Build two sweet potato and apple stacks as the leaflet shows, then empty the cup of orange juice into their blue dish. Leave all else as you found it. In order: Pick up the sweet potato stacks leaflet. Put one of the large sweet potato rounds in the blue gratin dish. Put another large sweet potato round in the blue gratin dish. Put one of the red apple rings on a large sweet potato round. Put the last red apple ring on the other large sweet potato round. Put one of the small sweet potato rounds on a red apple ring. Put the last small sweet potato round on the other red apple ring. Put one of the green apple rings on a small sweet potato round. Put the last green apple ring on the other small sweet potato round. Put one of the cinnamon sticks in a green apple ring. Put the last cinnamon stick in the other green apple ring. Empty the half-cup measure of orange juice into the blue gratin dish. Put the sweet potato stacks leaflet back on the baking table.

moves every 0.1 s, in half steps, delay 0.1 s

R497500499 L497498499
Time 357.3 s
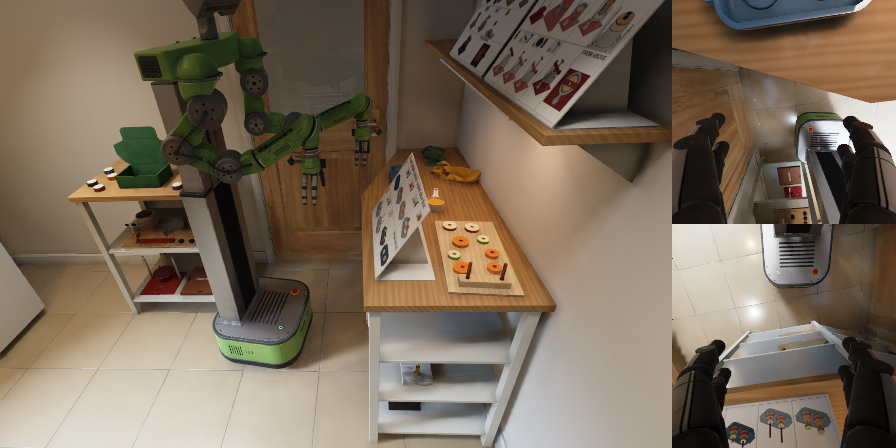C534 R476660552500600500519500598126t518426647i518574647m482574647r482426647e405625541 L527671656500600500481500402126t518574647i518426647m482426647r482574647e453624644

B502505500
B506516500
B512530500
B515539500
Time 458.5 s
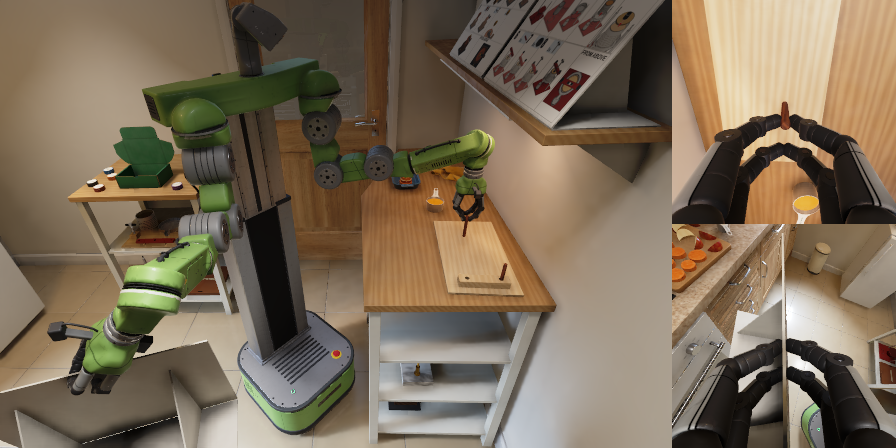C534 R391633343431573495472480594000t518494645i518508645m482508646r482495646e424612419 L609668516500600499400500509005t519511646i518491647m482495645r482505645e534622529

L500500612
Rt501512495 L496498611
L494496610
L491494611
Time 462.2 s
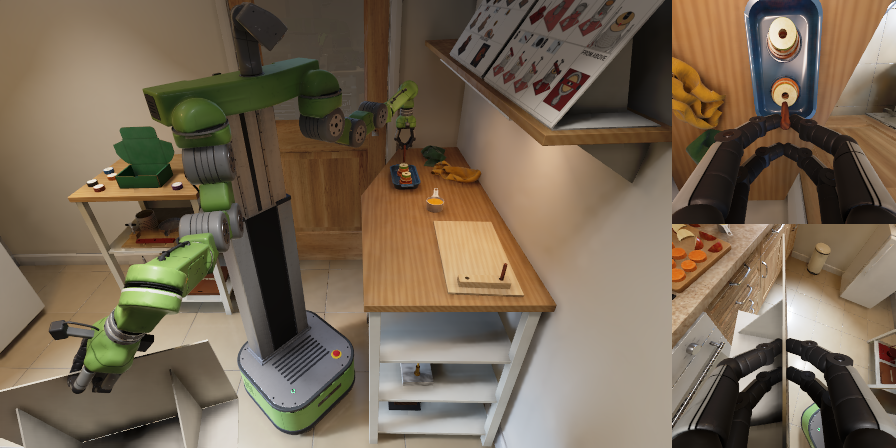C534 R391633343431572495472480594000t519495646i518508646m482508646r482495646e424612418 L579662665500600500400500509005t519511646i518491647m482495645r482505645e534604602

L497506484
L497510484
L497512490
L497516497
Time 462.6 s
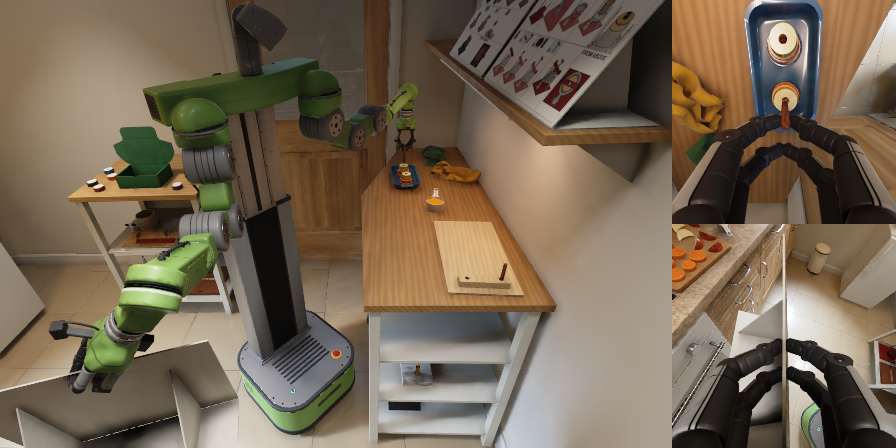C534 R391633343431572495472480594000t519495646i518508646m482508646r482495646e424612418 L579664663500600500400500509005t519511646i518491647m482495645r482505645e534607600

L497518501
L497522501
L498524499
L498528499
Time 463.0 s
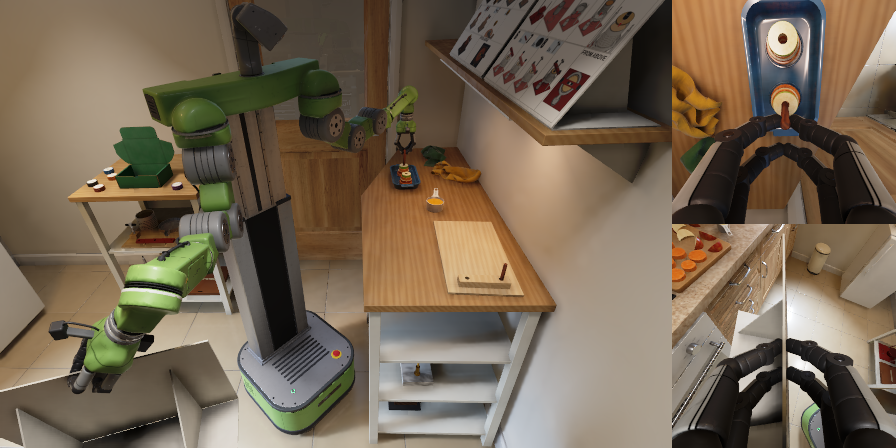C534 R391633343431572495472480594000t519495646i518508646m482508646r482495646e424612418 L579668662500600500400500509005t519511646i518491647m482495645r482505645e534610600

L498528499
L497526501
L496526501t500489495i500515494m500513494r500487494
L496524501t500496498i500505498m500505498r500496498
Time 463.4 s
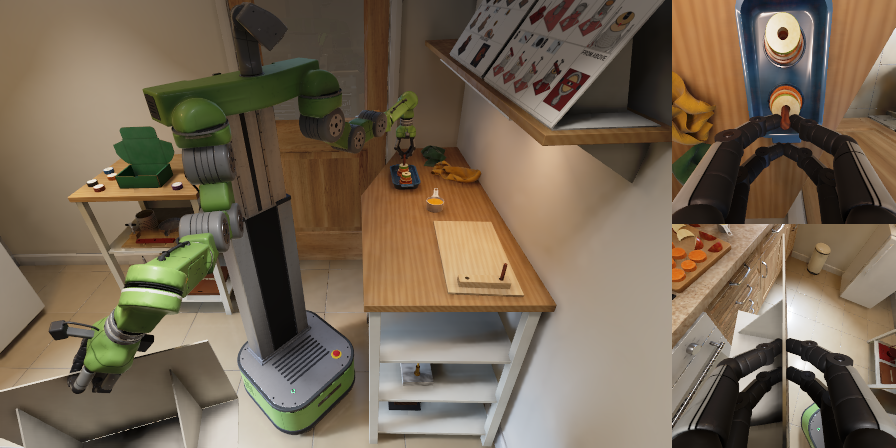C534 R391633343431572495472480594000t519495646i518508646m482508646r482495646e424612418 L579674662500600500400500509005t519511646i518491647m482495645r482505645e534613600

L498522499t500501500i500499500m500499500r500501500
L497512501t500502500m500499500r500501500
L497502501t500502500i500499500m500498500r500501500
Lt500502500i500498500m500498500r500502500
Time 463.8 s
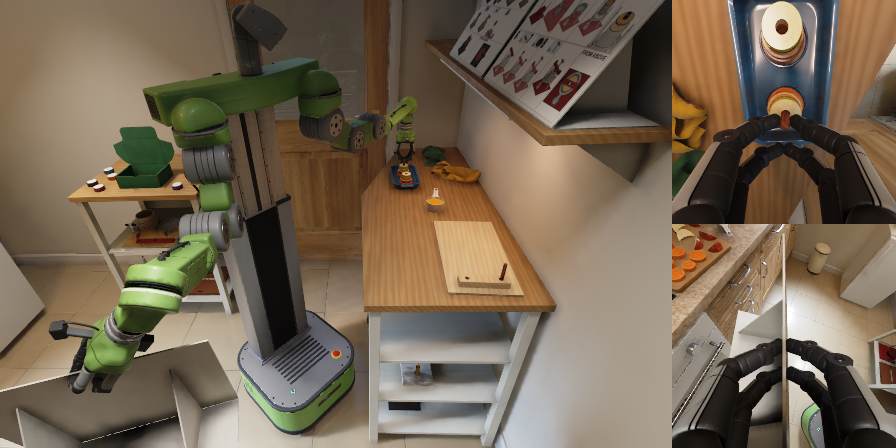C534 R391633343431572495472480594000t519495646i518508646m482508646r482495646e424612418 L578678662500600500400500509008t519513647i518489647m482493646r482507646e533615600

Lt500505500i500493500m500493500r500507500
Lt500505500i500494499m500491500r500509500
Lt500503500
Lm500495501r500505501
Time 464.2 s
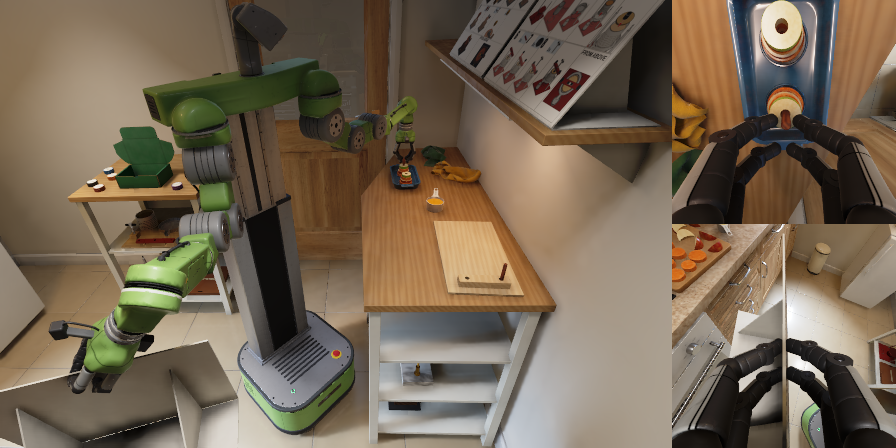C534 R391633343431572495472480594000t519495646i518508646m482508646r482495646e424612418 L578678662500600500400500509018t519518647i518484647m482488646r482512646e533615600

L497484501t500499500i500499500m500497501r500503501
L498458499
L517444487m500499500
Rr500519490 L545446467
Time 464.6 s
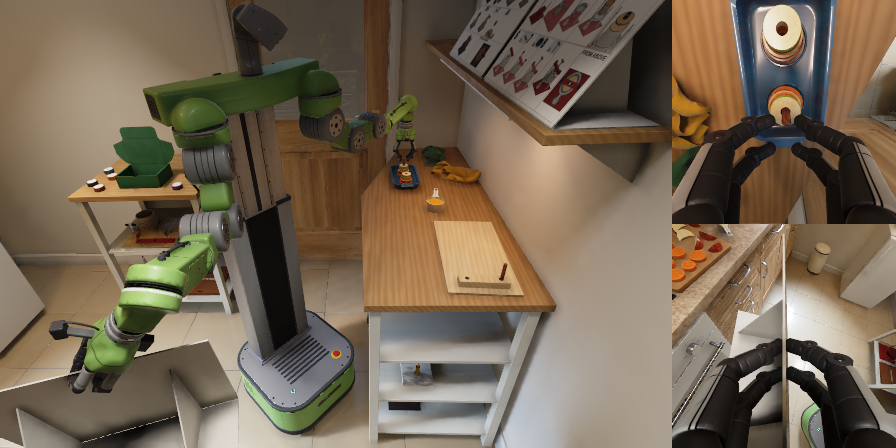C534 R391633343431572495472480594000t519495646i518508646m482508646r482495646e424612418 L578675662500600500400500509020t519518647i518482646m482483647r482517647e533613600

L562458443
L563470422
L555482407499500502500
L549486400
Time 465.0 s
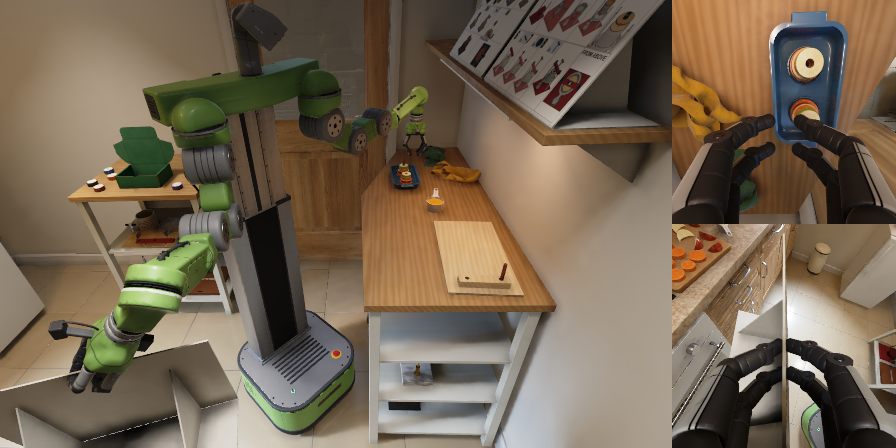C534 R391633343431572495472480594000t519495646i518508646m482508646r482495646e424612419 L590666651500600500400500509019t519518647i518482646m482482647r482518647e539609594

L541488400
L537490398
L535492398
L536494396
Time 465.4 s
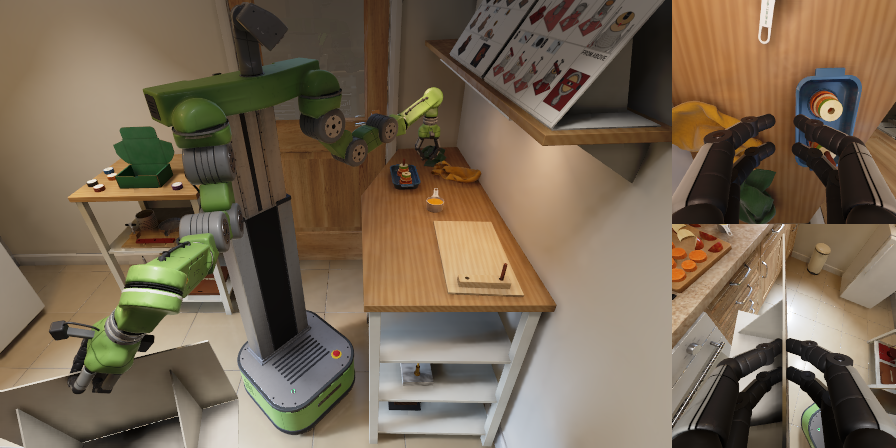C534 R391633343431572495472480594000t519495646i518508646m482508646r482495646e424612419 L600663630500600501400500509019t519518647i518482646m482482647r482518647e541612581

L534494395
L532496395
L530496394
L527496395
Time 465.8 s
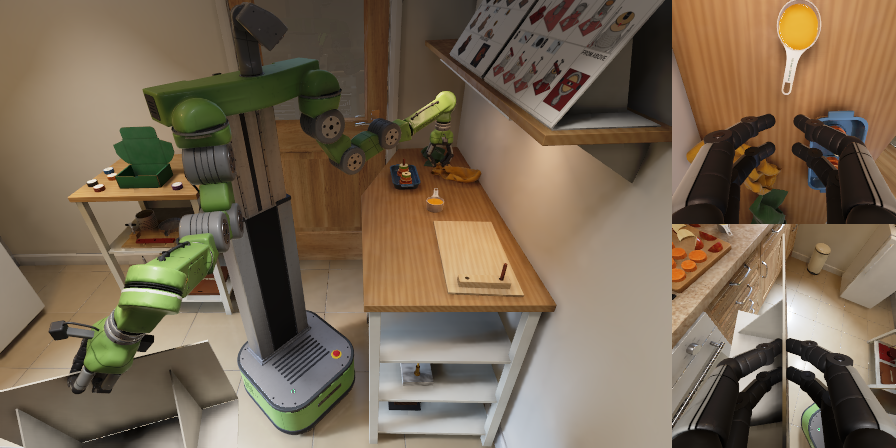C534 R391633343431572495472480594000t519495646i518508646m482508646r482495646e424612419 L607662608500600501400500509019t519518647i518482646m482482647r482518647e542613569

L527496395
L526498395
L526500395
L524498394
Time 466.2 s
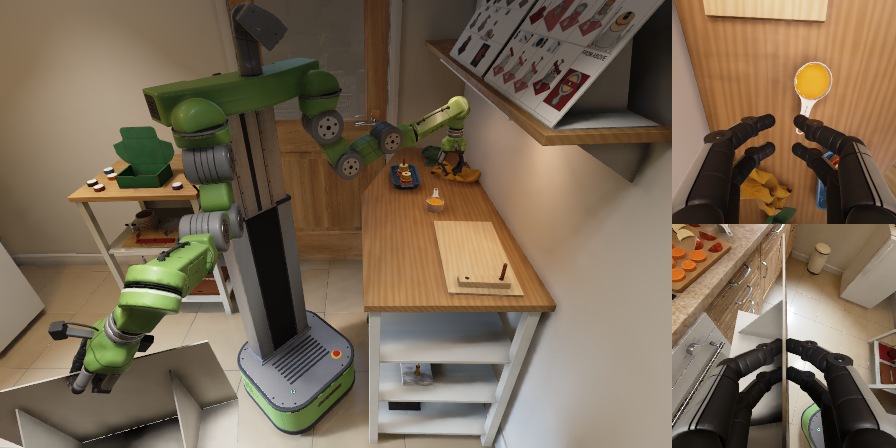C534 R391633343431572495472480594000t519495646i518508646m482508646r482495646e424612419 L614662585500600501400500509019t519518647i518482646m482482647r482518647e543612558

L522500393
L522500393
L522500393
L520500393
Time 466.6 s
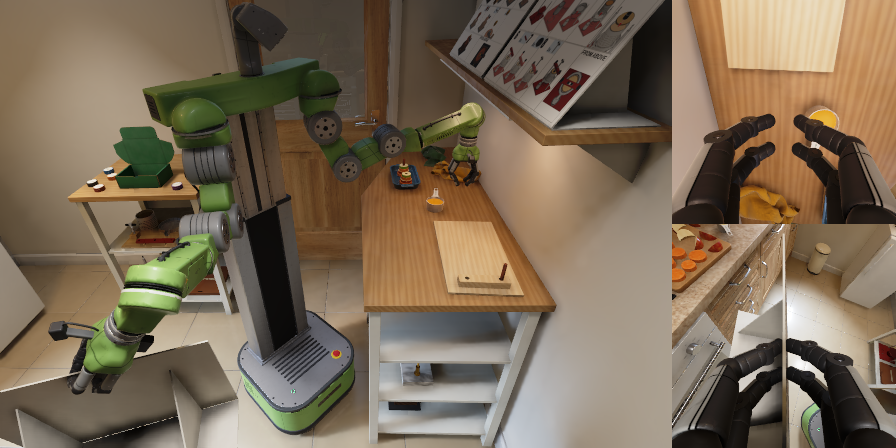C534 R391633343431572495472480594000t519495646i518508646m482508646r482495646e424612419 L619662563499600500400499509019t519518647i518482646m482482647r482518647e544611548

L517500394
L517502394
L517502394
L515502393
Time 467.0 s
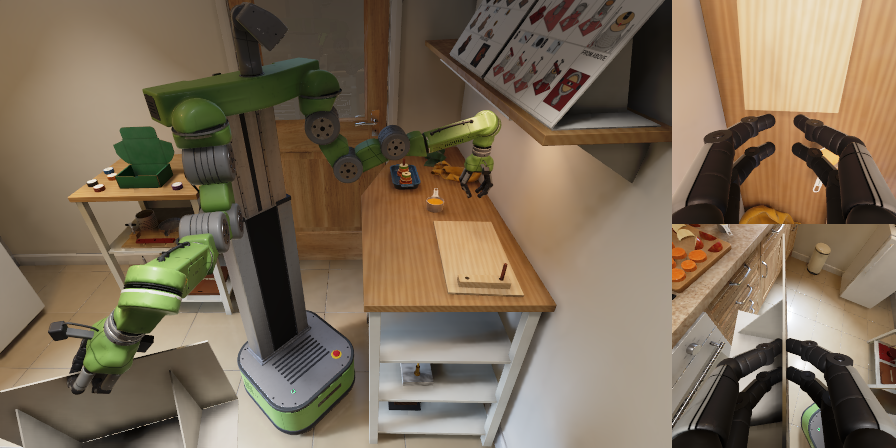C534 R391633343431572495472480594000t519495646i518508646m482508646r482495646e424612419 L623662540499600500400499509019t519518647i518482646m482482647r482518647e547609538

L514502391
L512504392
L509504393
L509504393
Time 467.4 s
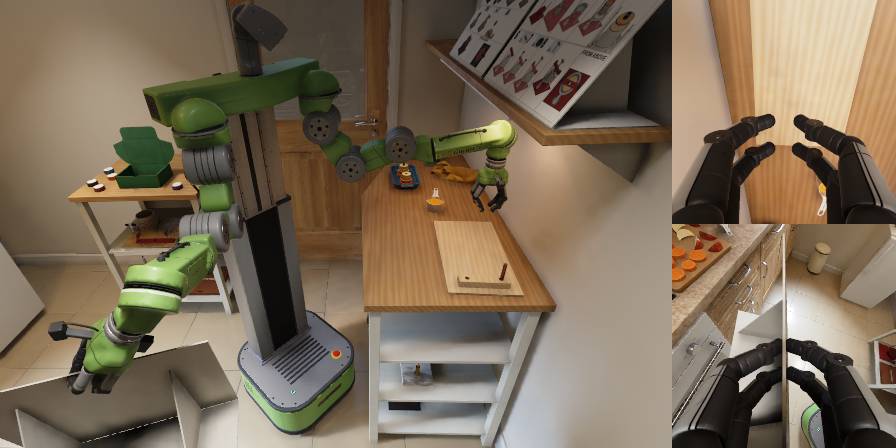C534 R391633343431572495472480594000t519495646i518508646m482508646r482495646e424612419 L627663517499600500400499509019t519518647i518482646m482482647r482518647e551607528

L508504391
L505504392
L499506392
L495508392
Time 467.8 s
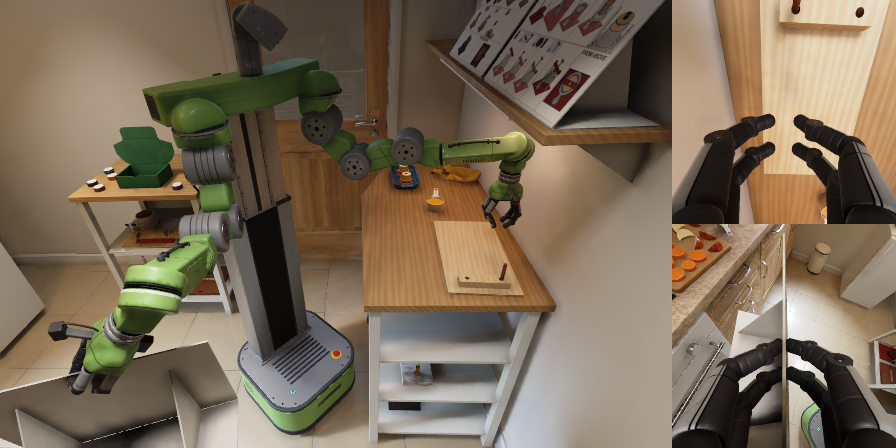C534 R391633343431572495472480594000t519495646i518508646m482508646r482495646e424612419 L629665493499600500400499509019t519518647i518482646m482482647r482518647e555604516

L490510393
L483512397
L474512411
L468512434
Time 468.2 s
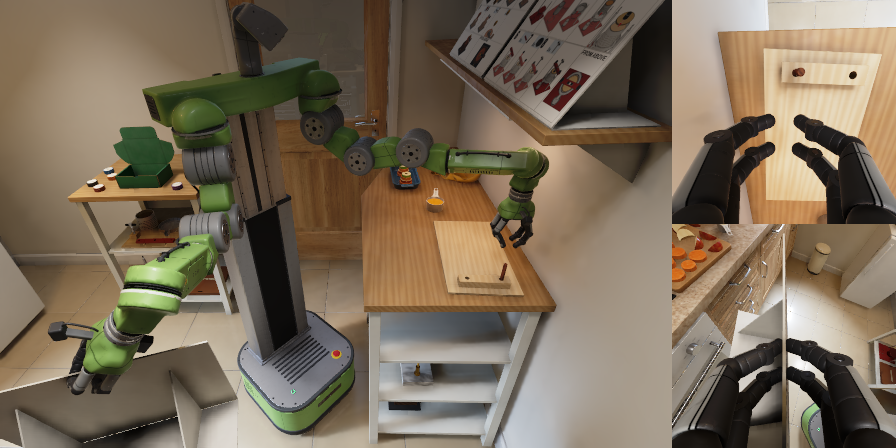C534 R391633343431572495472480594000t519495646i518508646m482508646r482495646e424612419 L627667470499600501400499509019t519518647i518482646m482482647r482518647e558601504

L472508463
L485504488
hold
hold
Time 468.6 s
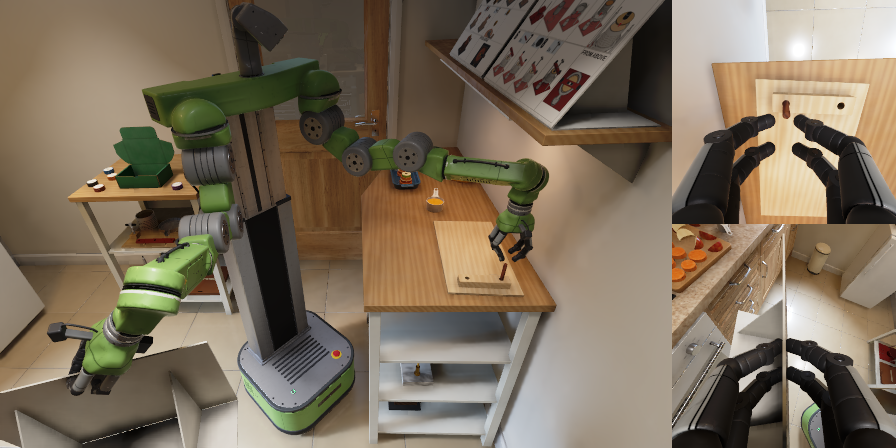C534 R391633342431573495472480594000t519495646i518508646m482508646r482495646e424612419 L622669460500600500400500509019t519518647i518482646m482482647r482518647e555601499

hold
hold
hold
L498496506
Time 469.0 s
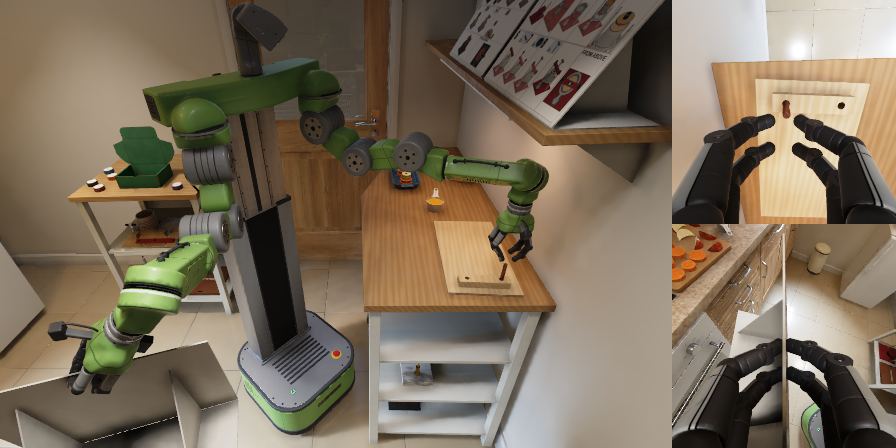C534 R391633343431572495472480594000t519495646i518508646m482508646r482495646e424612419 L622669460500600500400500509019t519518647i518482646m482482647r482518647e555601499

hold
hold
hold
Re501496496 L495512502e499524497
